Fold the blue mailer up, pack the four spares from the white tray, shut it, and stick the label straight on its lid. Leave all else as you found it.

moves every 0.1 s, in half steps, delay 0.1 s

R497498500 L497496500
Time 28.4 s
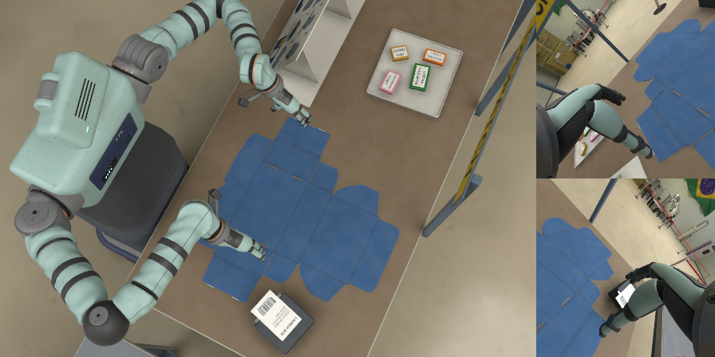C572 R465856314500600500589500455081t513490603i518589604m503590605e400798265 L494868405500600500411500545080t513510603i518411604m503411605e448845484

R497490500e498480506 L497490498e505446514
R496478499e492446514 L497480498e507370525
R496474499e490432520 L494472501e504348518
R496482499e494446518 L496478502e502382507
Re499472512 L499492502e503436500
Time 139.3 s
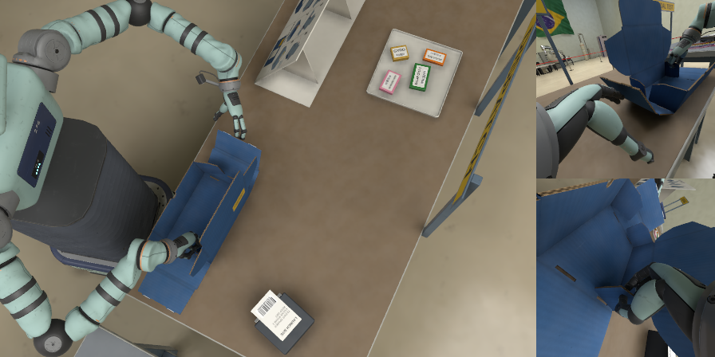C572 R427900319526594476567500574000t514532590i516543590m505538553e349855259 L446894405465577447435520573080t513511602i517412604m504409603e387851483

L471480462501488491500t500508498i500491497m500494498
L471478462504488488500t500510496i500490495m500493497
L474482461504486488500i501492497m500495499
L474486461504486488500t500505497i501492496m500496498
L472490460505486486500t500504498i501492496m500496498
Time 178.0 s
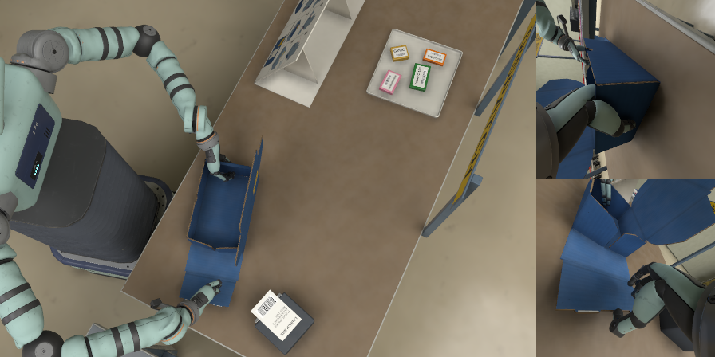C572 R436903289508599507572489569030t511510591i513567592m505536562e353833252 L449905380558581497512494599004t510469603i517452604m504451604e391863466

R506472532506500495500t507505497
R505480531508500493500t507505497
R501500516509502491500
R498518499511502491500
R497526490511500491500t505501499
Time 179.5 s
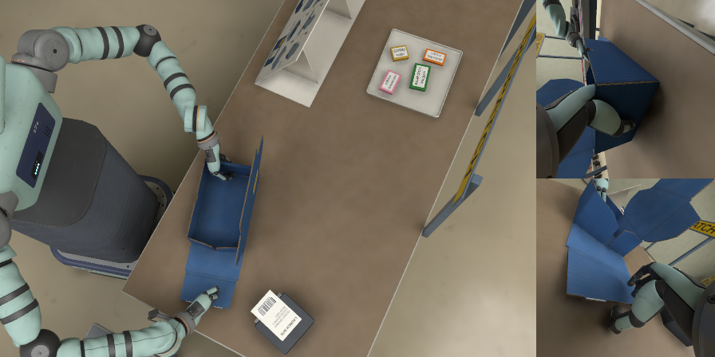C572 R436910286521596520569471566029t514511591i513567592m505536562e346846253 L449905380558582497512495599004t510469603i517452604m504451604e391864466

hold
R502500514498500503500t499500500
R504502525495500504500
R506498526
R505490521499500502500
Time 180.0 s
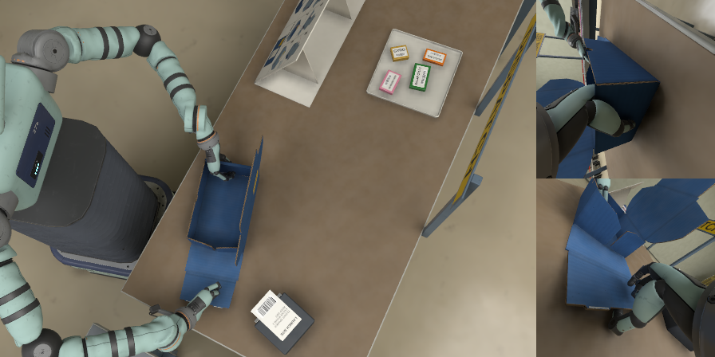C572 R437910290519596518570474567029t513511590i513567592m505536562e348845253 L449905380558582497512495599004t510469603i517452604m504451604e391863466

R503480517
R502472514498500503500
R503468517489500512500
R505464521481500519500 Lt506482492i500509496
R508444533485500517500t501501500e544420505
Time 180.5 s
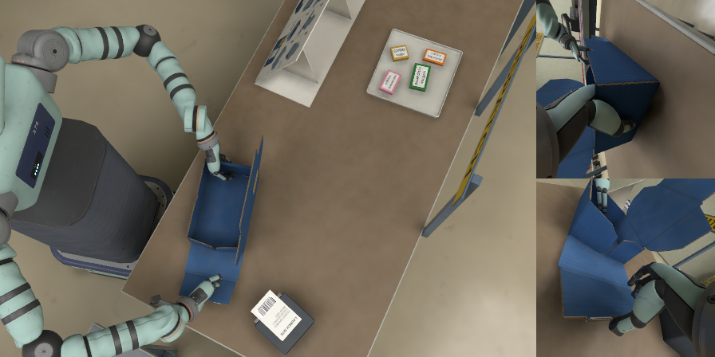C572 R437903294511599511571484568029t512510591i513567592m505536562e354834252 L449905380558581497512495599004t510469603i517452604m504451604e391863466

R510422547491500509500
R511416563
R513422574
R516436583
R516450591
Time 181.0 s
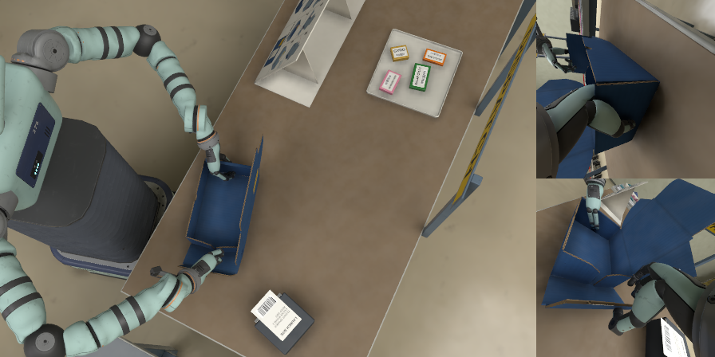C572 R441884311508599507572490569028t513511591i513567592m505536562e363817256 L449905380558581497512495599004t510469603i517452604m504451604e391863466

R516468591e549474541
R513480577e543482539
R502486511t502501499e506492505
R490486446
R485464425t502501499
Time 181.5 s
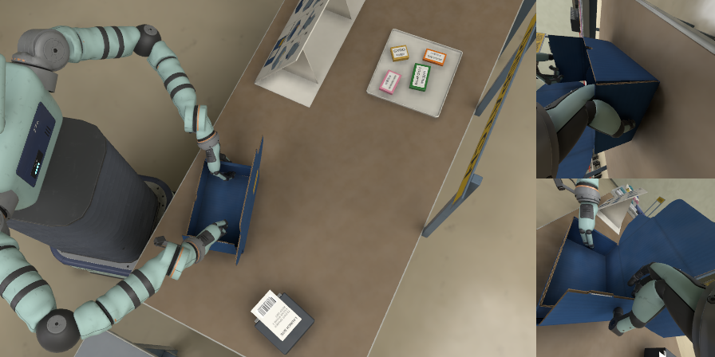C572 R442878320508599506572490569028t513511590i513567592m505536562e367813259 L449905380558582497512495599004t510468603i517452604m504451604e391864466

R487446436 Lt505484494m500504499
R490464466
R496488492t500499500
R502498501t499499500
R502498501
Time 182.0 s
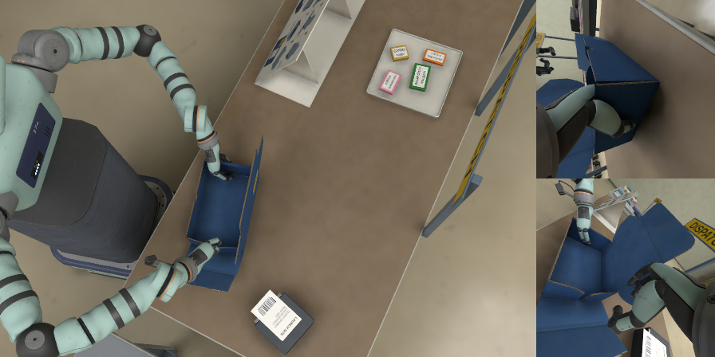C572 R441871311508599507572490569028t514512590i513567592m505536562e362810255 L449905380558582497512495599004t510469603i517452604m503451604e391864466

hold
hold
Rt500498503i500503504m500500504
Rt503493510i501510511m499504520
Rt500486513i502517512m498524537
Rt499483510i503515508m499544537
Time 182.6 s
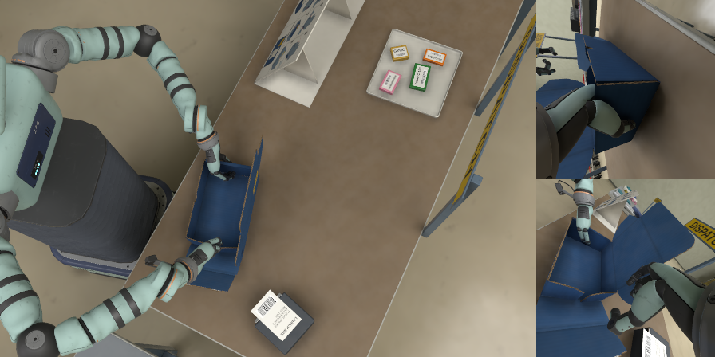C572 R441871311508599507572490569042t515505600i513579602m504540582e362810255 L449905380558582497512495599004t510469603i517452604m503451604e391864466

Rt499486504i504511502m499544523
Rt499492500m500530508
Rt499496499m500517500
Ri501500500
hold
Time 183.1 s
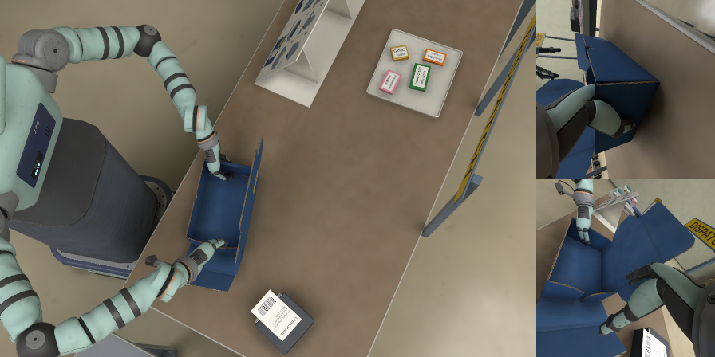C572 R441871311508599507572490569081t512490603i517589604m503588605e362810255 L449905380558582497512495599004t510469603i517452604m503451604e391864466

hold
R491500491509502501500t500502501i500498501m500498500
R484504481516504502500t501505502i500493502
R480504476518504503500t500502500i500495501m500497500
R480504476518504503500t500505500i500495500m500494500
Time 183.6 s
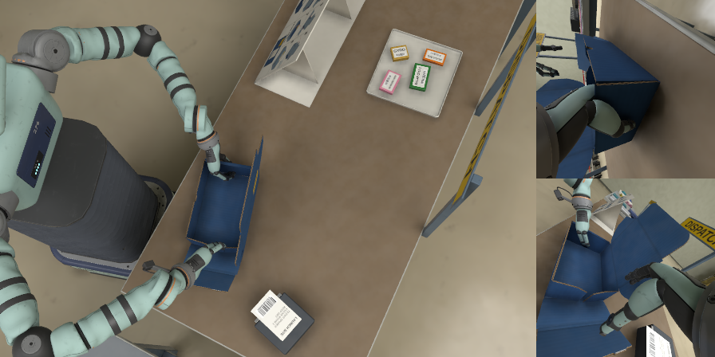C572 R438872308507598516573484566080t513493604i518584606m503587605e357813252 L449905380558582497512495599004t510469603i517452604m503451604e391864466

R482504477518504503500t500505501i500499500m500498500
R482506477519504504500t500516502i500492501m500494500
R480506476519504504500t500504500i500497500
R480506476520506503500t500505500i500496500m500497500
R480510470522508504500t501514499i500491500m500494500
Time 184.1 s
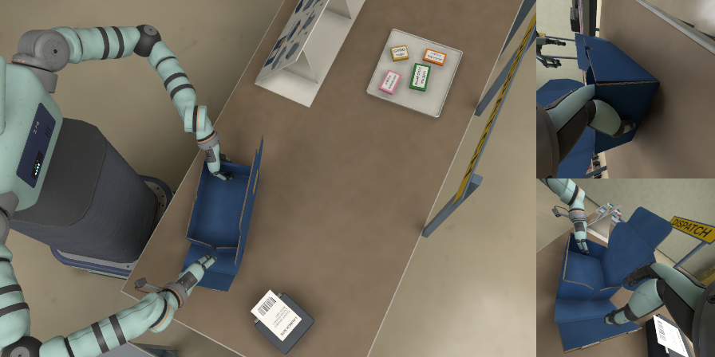C572 R433873301505594534577475559064t513502605i518578606m504580605e348819247 L449905380558582497513495599004t510469603i517452604m503451604e391864466

R479514465525510503500t500500499i500498499
R480516463528512503500t500505500i500497500
R482520460529516504500t500493499i500503499m500499500e458556494
R483526455529518504500i500502500e457564498
R483534455529518504500e459568505
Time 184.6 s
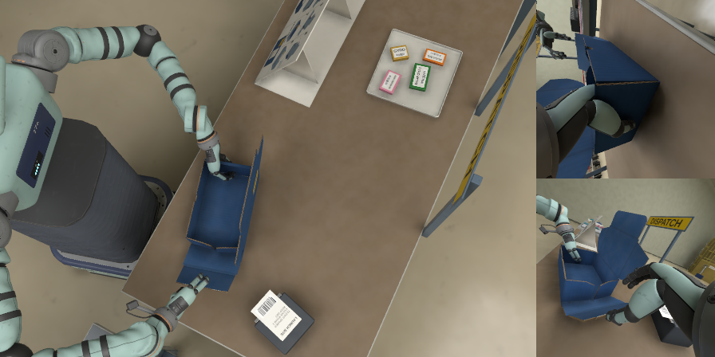C572 R427879291508582556584464540058t513505604i518575605m504576605e336832245 L449905380558582497513495599004t510469603i517452604m503451604e391864466

R487554456523514502500t500498500e467580515
R490572463517510500500e478592526
R497564500e490580530
R506540539e502558528 Lt505482493i500508497
R514498565488496493500e508526516
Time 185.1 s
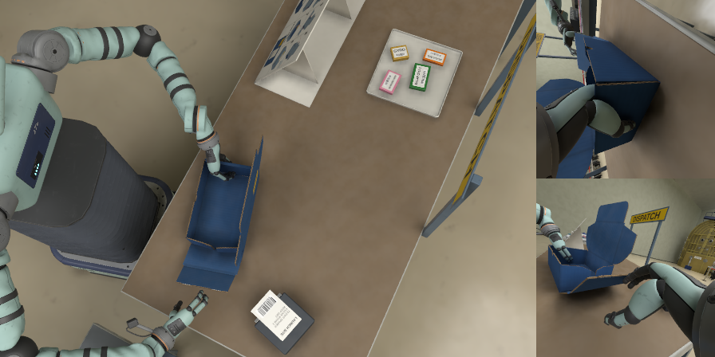C572 R426894288512574566587460528060t513503604i518576605m504576605e331853251 L449905380558582497512495599004t510469603i517452604m503451604e391864466

R517462575477490483500e517492500
R516456566474486481500
R514470555474484481500
R515478548474482481500
R515480548474482481500
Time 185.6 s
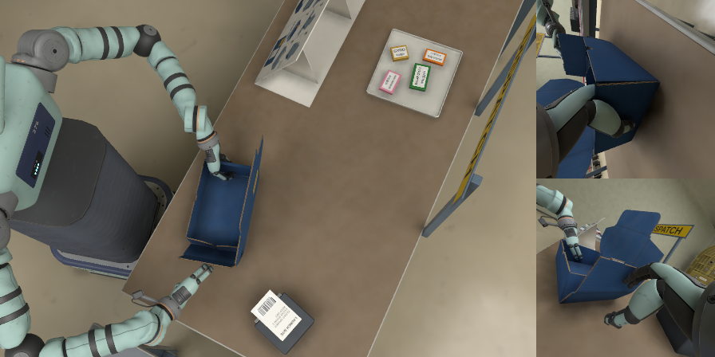C572 R431886304518585549575456549060t513503604i517576605m504576605e337849251 L449905380558582497512495599004t510469603i517452604m503451604e391863466

R513484547476484482500
R514490545476484482500t500501500
R514494545473482483500i500499500m500499500
R515498548473482483500t500503500i500498500m500497500
R515504548476482485500t500505500i500498500m500498500
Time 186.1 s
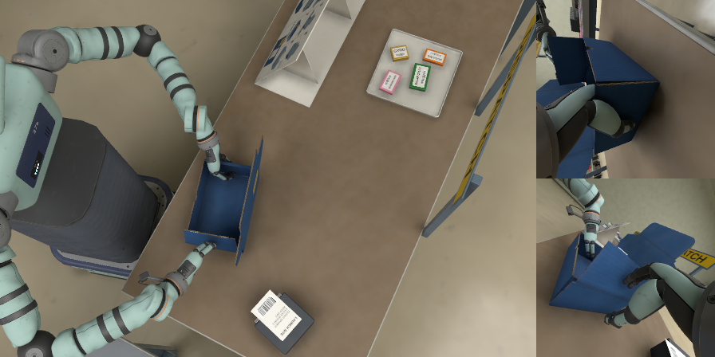C572 R435884316527591531558459571058t513504604i517574605m504575605e347846253 L449905380558582497512495599004t510469603i517452604m503451604e391863466

R515510548478482486500t500514500i500492500m500495500
R513518544479482485500t501525497i500485499m500492499e535504520
R508526540481486486500t502527495i500484498m500489499
R501532533478492489500t500494500i501503500m500498500
R498532523473498493500t499486502i502507501m500501501
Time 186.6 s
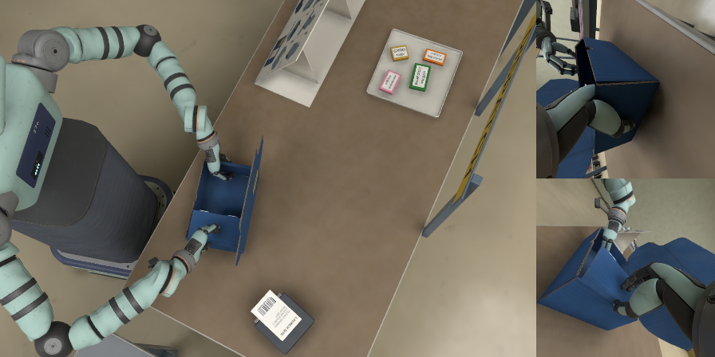C572 R438889326536592516542469585024t513526602i516560604m504565604e355846258 L449905380558581497512495599004t510469603i517452604m503451604e391864466

R499534519468500499500t500482503i502510501
R503536512466500505500t503483503i502504500m500499500
R505540506465500507500t506482503i501501500m500498500
R508544499466502505500t507489503i500498500
R506548492476502502500t507493503i500495500m500496500
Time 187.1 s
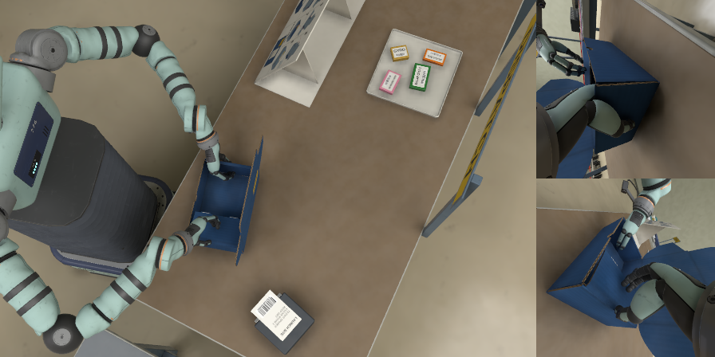C572 R438890328536592485543498590040t505514602i518567605m504566605e363843262 L449905380558581497512495599004t509468603i517451604m503450605e391864465

R505550489486500499500t508506502i499496500m500499500
R505546489492498497500t511524499i499489499m500496499
R503522492493498492500t505521497
R496510495494498491500t502516497i500490498m500495499
R496506495496496492500t501513497i500489498m500495499
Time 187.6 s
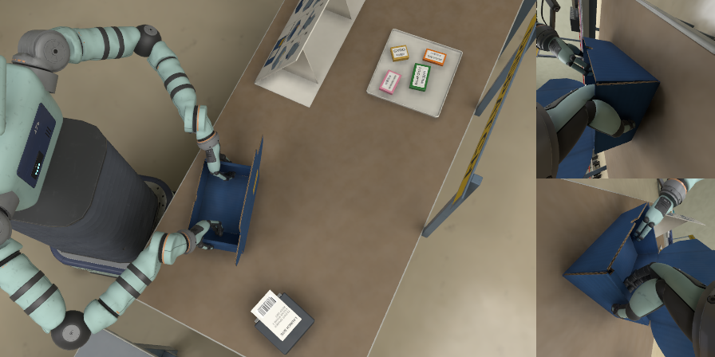C572 R439899326540588476542506591027t511522603i517561605m504561604e363847264 L449905380558581497512495599004t510468603i517452604m503451604e391864466

R498508496495496494500t501513497i500489497m500495499
R498508496495498494500t502513497i500490498m500495500
R498506496495496494500t502514497i500491498m500496500
R498506496495496494500t502514496i500491498m500496500
R500506497499494494500t502515495i500491498m500495499
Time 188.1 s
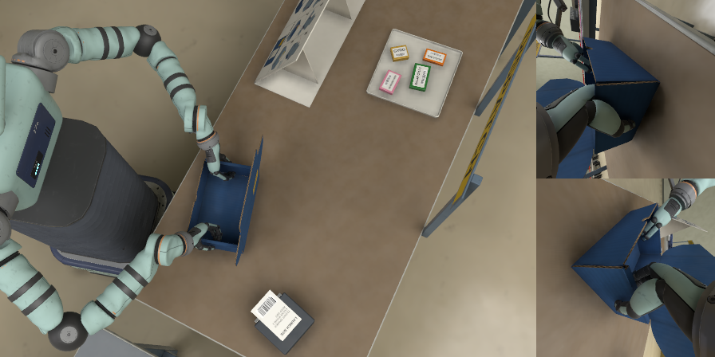C572 R439900324547584473539508592013t511529603i518553604m504555604e361849263 L449905380558581497512495599004t510468603i517452604m503451604e391864466

R500506497504492495500t502516495i500490497m500494499
R501508496505490496500t502517494i499489497 L500510500
R501510496505490496500t503518493i499488496m500494498
R501510496506490495500t503520492i499488496m500494498
R501510496505490496500t503520492i500488496m500494498
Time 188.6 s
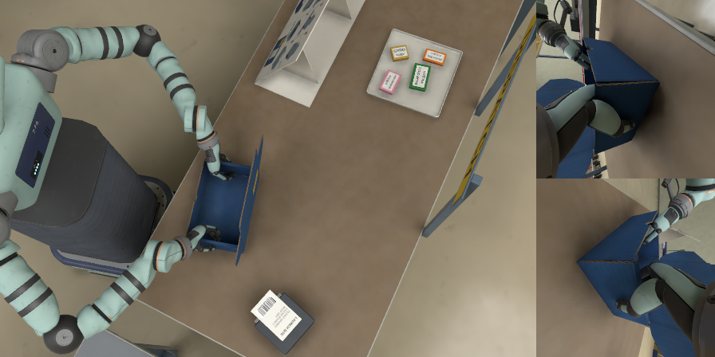C572 R439901324554582481531502595006t510532602i517549603m503551603e358848261 L449905380558581497512495599004t510468603i517452604m503451604e391864466

R501508498504494498500t503520492i500489496m500494498
Rt504520491i500488495m500493498
Rt504522490i500487494m501493497
R503506500499500502500t504523489i499486494m501492497
R503504500
R503500500t504525488m500492496
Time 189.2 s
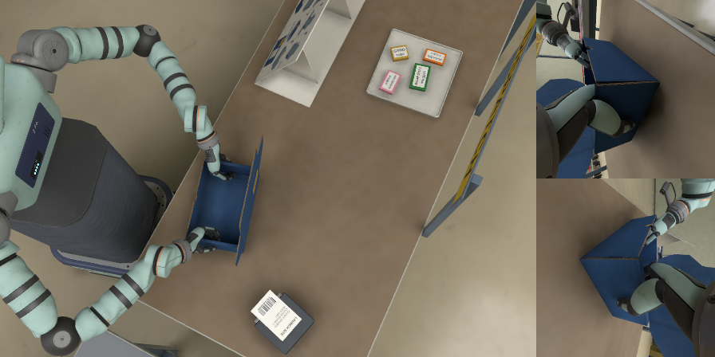C572 R439901323555582484528500596004t509533602i516548603m504550604e358847260 L449905380558582497512495599004t510468603i517452604m503451604e391864466

R503496500t505525487i501484493m500491496
R503494500
R503494500
hold
hold
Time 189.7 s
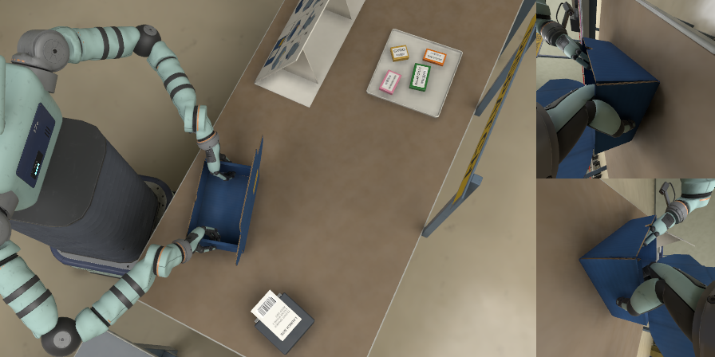C572 R439901323555582484528500596004t510533602i518548604m504550604e358847260 L449905380558581497512495599004t510469603i517452604m503451604e391864466

hold
R502510501t502521490i499487494m500492496 L503506502494500501500
R502522501t501519492i499489495 L506502505489498502500
R502530501t502517493i500491496m500494497 L506506505492498501500
R503536500t506518493m501496499 L505514504t504484494i500509497
R503534500t509518493i500493497m501497499 L505518504
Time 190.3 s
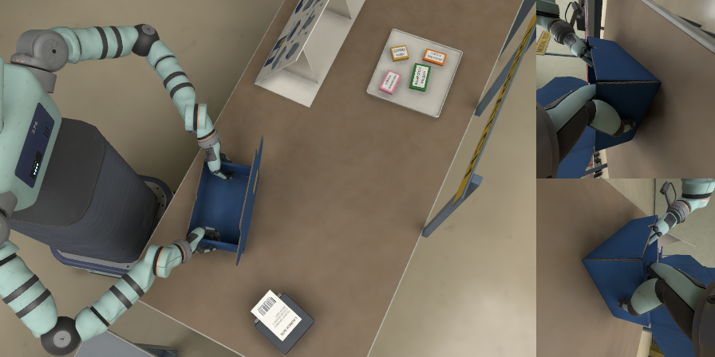C572 R439903324556581484528500596004t506532602i517548603m503549603e358849261 L449905380557582494510500599004t510468603i517452604m503450605e390864466

R503530500t510517494i499494498 L505522504
R501526498t508517494
R501524498i500494498
hold
Rt508517494
